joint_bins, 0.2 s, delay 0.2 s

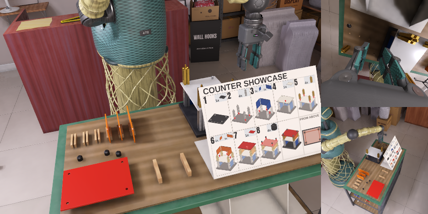R joints 125 -3 55 84 -46 -65 74, 716 226 1026, -1 0 -100, -17 -99 0, 40. Torso joints 612. Camera 1474 -425 1491, -78 29 -56, 39 92 -8

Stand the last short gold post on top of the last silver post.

123 114 128 122 128 132 135 90 128
